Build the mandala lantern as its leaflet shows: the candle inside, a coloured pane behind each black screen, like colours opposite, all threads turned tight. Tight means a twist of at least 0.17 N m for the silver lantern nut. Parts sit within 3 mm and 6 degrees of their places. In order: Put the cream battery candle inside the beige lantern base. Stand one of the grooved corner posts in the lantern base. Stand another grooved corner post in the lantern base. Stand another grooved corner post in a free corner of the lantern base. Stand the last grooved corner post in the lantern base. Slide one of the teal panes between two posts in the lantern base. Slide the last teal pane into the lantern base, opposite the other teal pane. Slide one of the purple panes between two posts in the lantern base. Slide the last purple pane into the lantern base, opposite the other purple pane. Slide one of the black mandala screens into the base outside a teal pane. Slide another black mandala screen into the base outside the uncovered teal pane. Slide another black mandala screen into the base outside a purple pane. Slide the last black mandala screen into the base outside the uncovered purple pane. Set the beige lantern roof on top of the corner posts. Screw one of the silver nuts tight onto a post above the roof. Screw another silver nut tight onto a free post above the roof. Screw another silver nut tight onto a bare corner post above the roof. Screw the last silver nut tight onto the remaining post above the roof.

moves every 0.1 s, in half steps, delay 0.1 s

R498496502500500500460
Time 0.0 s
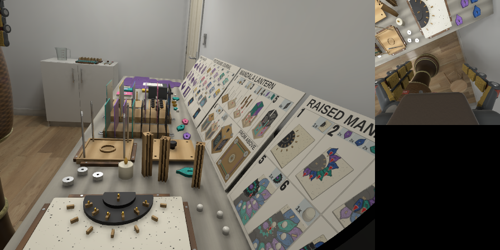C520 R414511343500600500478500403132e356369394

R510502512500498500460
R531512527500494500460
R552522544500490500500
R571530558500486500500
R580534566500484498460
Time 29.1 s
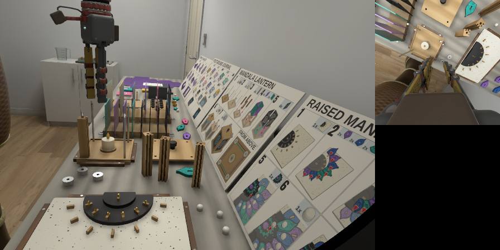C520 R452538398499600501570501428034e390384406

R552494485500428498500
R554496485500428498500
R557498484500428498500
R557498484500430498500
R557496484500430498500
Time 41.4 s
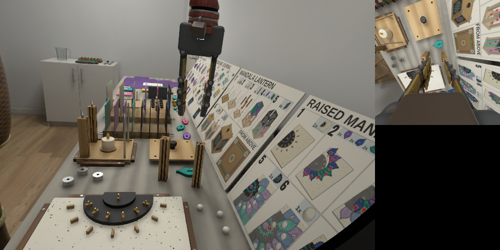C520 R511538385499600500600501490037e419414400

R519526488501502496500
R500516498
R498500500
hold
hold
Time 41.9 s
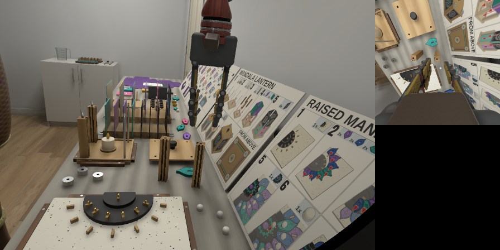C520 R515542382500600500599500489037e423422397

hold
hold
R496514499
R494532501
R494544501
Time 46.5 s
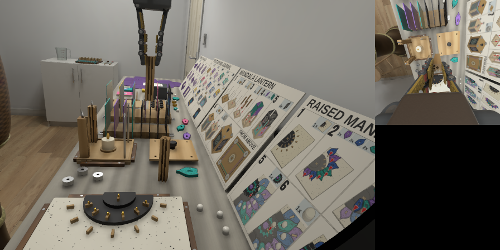C520 R474515420501600500600499507021e388380418

R430498561502492500500
R446500544502494502500
R464500527502496502500
R483502513
R496502501
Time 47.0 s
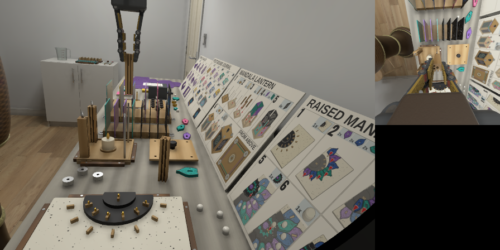C520 R460516433501600500599499513021e381376422

R498500498
hold
hold
hold
hold
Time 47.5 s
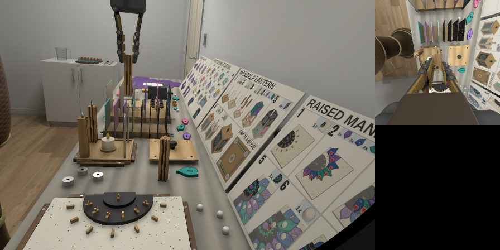C520 R459517433500600500599500513021e381377422

R498508498
R500518500
R500520500
R498516500
R497510497
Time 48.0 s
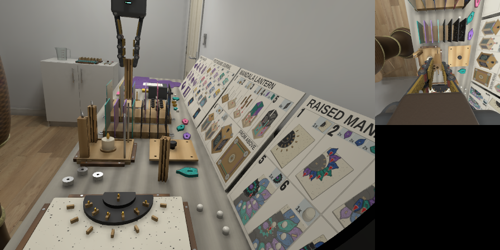C520 R460520434500600500599500513021e383378423

R497506497
R497504497
R496504499
R496504499
R496504499
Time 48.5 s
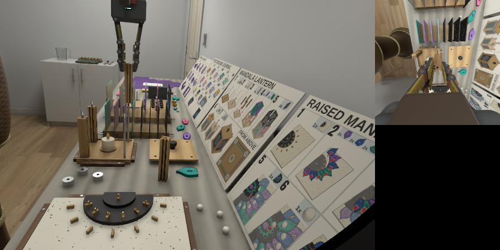C520 R460523434500600500599500513021e385380423

hold
R498498498
hold
hold
R496540499
R496584499
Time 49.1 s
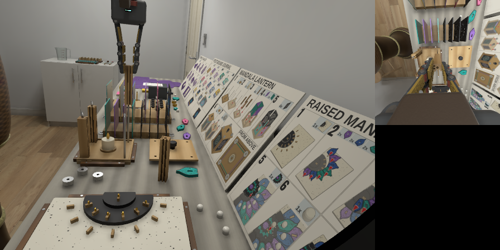C520 R460525434501600500599499513021e387382423

R498604498500498498500
R499594496
R495578497
R495558497
R495540497
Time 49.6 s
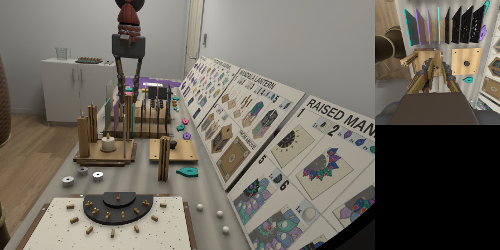C520 R460550433501600500599499514021e400396425

R495526497
R497514497
R498508500
R498506500
R498504500
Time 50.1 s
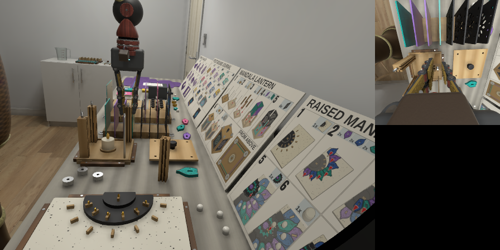C520 R459557433501600500599499514021e402399425

hold
hold
R498496500500500498513
hold
Re520502504
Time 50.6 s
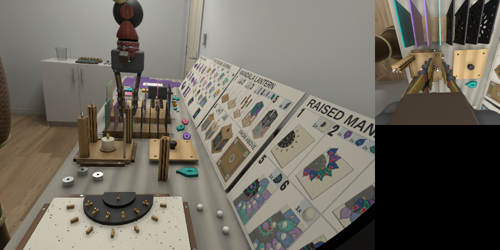C520 R460557433501600500599499514021e402399425

hold
hold
hold
hold
hold
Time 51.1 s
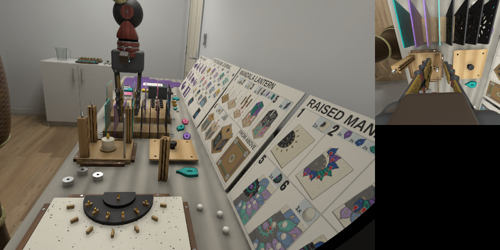C520 R460557433502600500599498514034e403399425

hold
R498472498
R498446498
R501424496
R503418488500502502503
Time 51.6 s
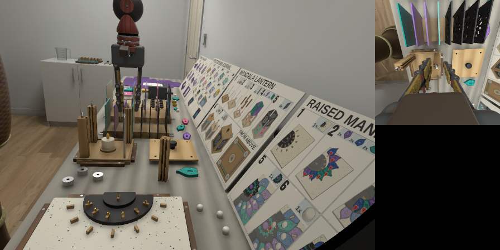C520 R460550433502600500599498514034e398392424

R524430462500506502503
R544456436500510502503
R558480420502514500503
R562494413500514500500
R560496411500514500500
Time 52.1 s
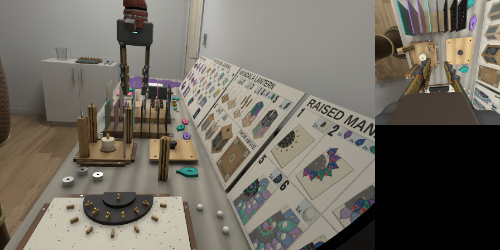C520 R470538419501600501600499505037e400391415

R557496414500514500500
R557494414498514500500
R557496414498514500500
R557500416498514500500
R551508425498512500500
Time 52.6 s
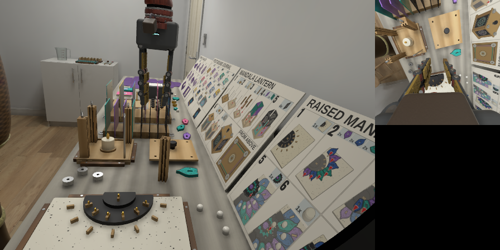C520 R486537397500600501600500493037e407398405

R531518451498508498500
R510526480
R498514498
R498500502
hold
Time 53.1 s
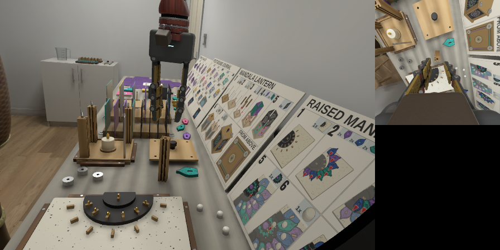C520 R494542386500600500599500487037e412405400

hold
hold
hold
R496516499500502500500
R496534501
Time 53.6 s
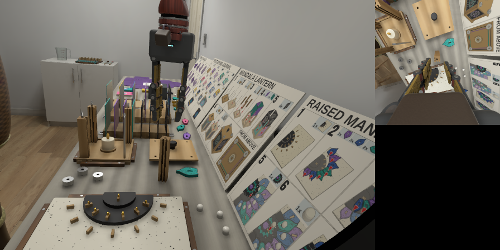C520 R494543386500600500599500487037e413407399

R496544499
R498540498
R494542499
R496540499
R496534499
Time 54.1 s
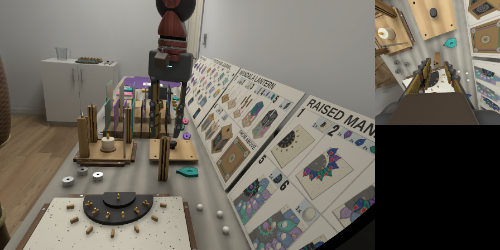C520 R494555387500600500599500486037e417415399

R498524500
R498512500
hold
hold
R497494497500500500473
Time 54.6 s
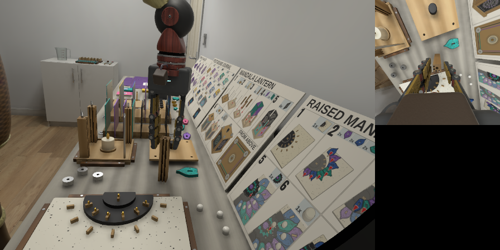C520 R494561387500600500599500486037e418417399

hold
hold
hold
hold
hold
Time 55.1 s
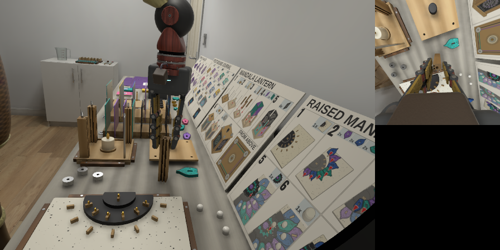C520 R494560386500600500599500486025e418417399

hold
hold
hold
hold
hold
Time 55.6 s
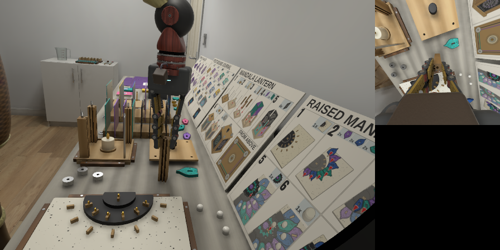C520 R494560386500600500599500486021e418417399

hold
R498474500
R498450500
R498428500
R496420499
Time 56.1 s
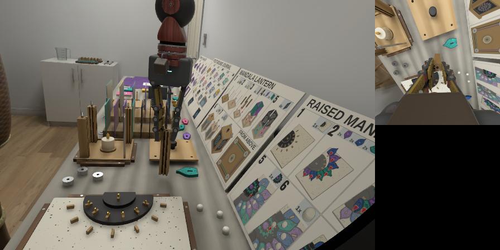C520 R494552387500600500599500486021e415411399

R497414497
R497416497
R498416498
R498414500
R496414499
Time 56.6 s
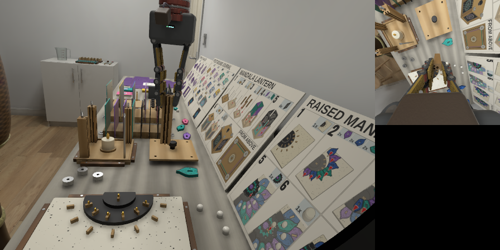C520 R494529387500600500599500486021e408398400

R491416502500506500500
R477432511500526500500
R460450522500548500500
R447476529502560502500
R444492533502564500500
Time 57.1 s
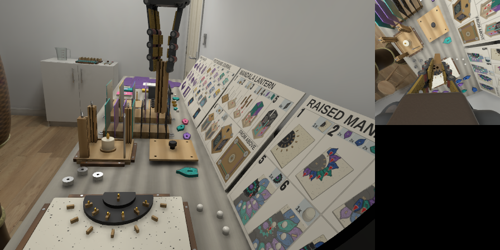C520 R488514390501600500592499462021e400388403

R442504533500566500500
R444502533500566502500
R443502535502566502500
R444502533502566500500
R444502531500564500500
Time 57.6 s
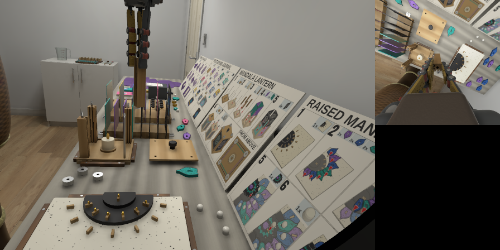C520 R473515400500600500552500415021e390381407

R449500528500556500500
R463498519500542500500
R477498511502528502500
R489502506502514502500
R496504501
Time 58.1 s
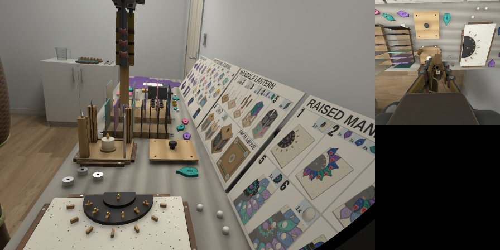C520 R463516406500600500514500401021e384377411

hold
R497496497
hold
hold
R497508497
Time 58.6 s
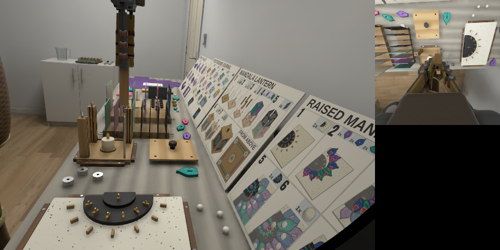C520 R463517406500600500514500401021e384377411

R499518496
R501520496
R500514498
R496510499
R494506499
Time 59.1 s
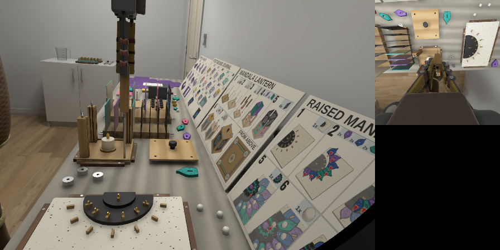C520 R463522406500600500514500401021e387380410

R496504499
R498504498
R498506498
R498506498
Re514500501
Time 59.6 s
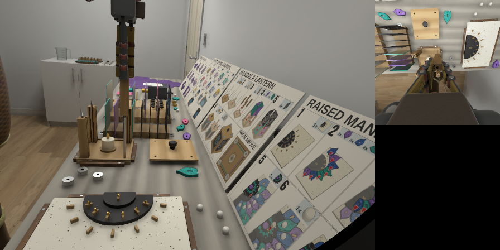C520 R463524406500600500514500401021e388381410

hold
hold
R496540499
R496586499
R498604500
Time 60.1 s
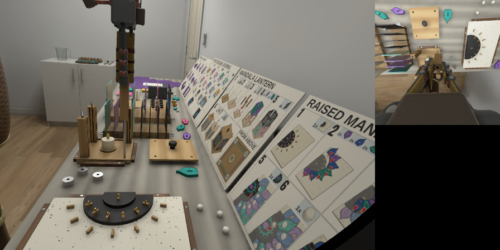C520 R463534406500600500514500401021e394386410

R498594500
R494578499
R494560499499500496500
R494540499
R494524501
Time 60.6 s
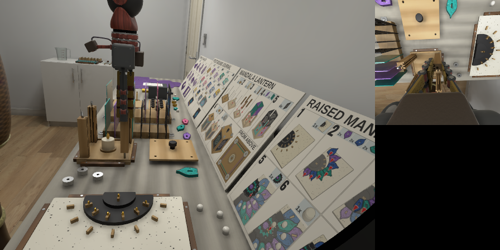C520 R463554406501600500514499401021e403397410

R496514499
R498510500
R498506498
R498504498
R498500498
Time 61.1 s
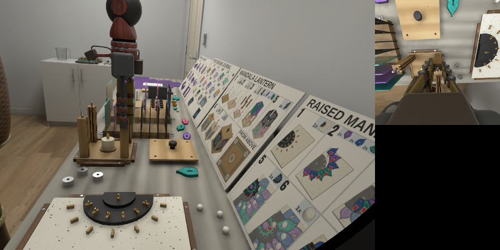C520 R463557406501600500514499401021e405400410

hold
hold
R498496498500500500513
hold
hold
hold
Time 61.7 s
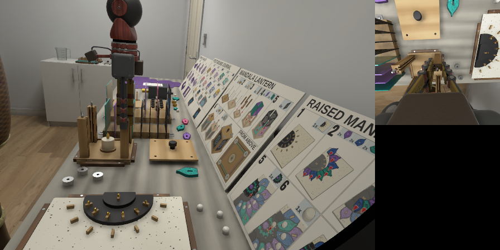C520 R463557406501600500514500401027e405400409

hold
hold
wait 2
R498474500
R496450499
R496428499
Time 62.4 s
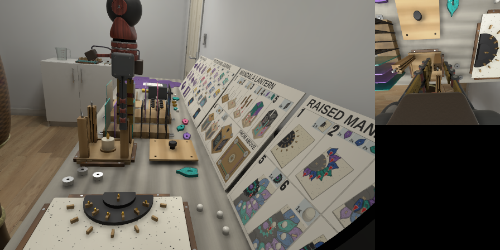C520 R464554406501600500514499401034e402396410

R491422504500494500482
R484430525500474500500
R471448547502454502500
R464472564502442502500
R460490571502436500500
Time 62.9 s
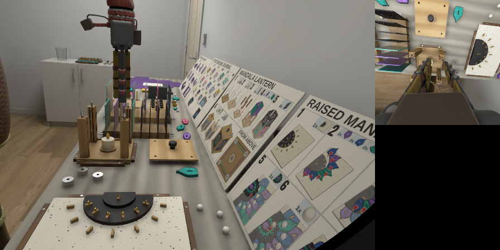C520 R459538413501600500537499407034e392385415

R458498573500434500500
R459496569500434500500
R457496568502432502500
R457496568502432500500
R458498571502434500500
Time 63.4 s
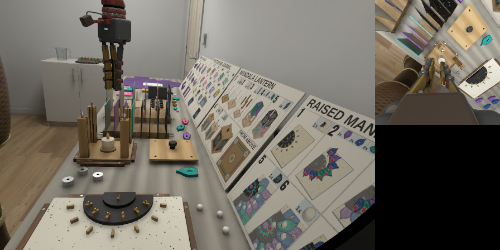C520 R449537432500600499582499442016e387383423

R458498571502434500500
R458502571502434502500
R459512567502438502500
R470536547502454500500
R482558525502474500500
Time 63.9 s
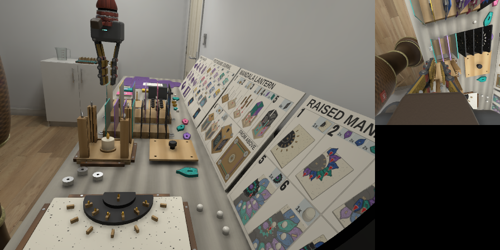C520 R438539452500600499600500501016e383382434

R492556509502488500500
R498538500
R497516497
hold
hold
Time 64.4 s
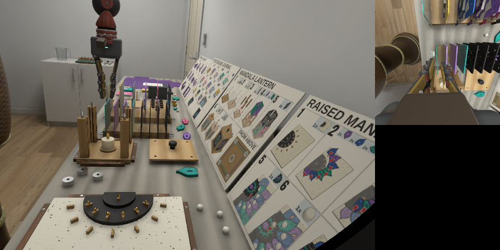C520 R436551455500600500599500514016e389389438

R498496500
hold
hold
R500498498
hold
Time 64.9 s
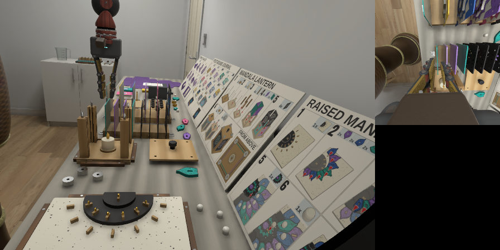C520 R436551455500600500599500514016e389389438

hold
hold
R498516502
R497534503500502500500
R498540502
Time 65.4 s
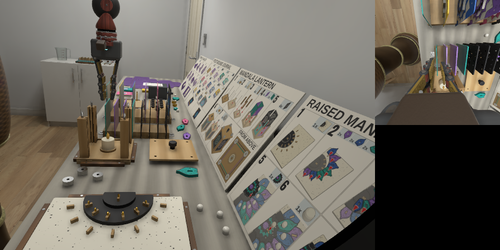C520 R436555456500600500599500513016e392392439

R500532500
R497516497
hold
hold
R496496499500500500484
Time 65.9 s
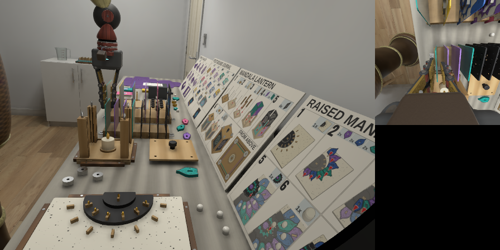C520 R436560456500600500599500513016e394396440

R498498500
hold
hold
hold
hold
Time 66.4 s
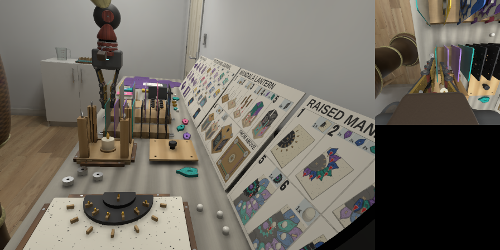C520 R437560456500600500599500513003e394396440

hold
hold
hold
hold
hold
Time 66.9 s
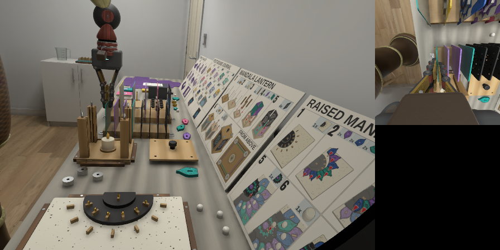C520 R436560456500600500599500513002e394396440

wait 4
R497494497
hold
hold
hold
R498478500
R498456500
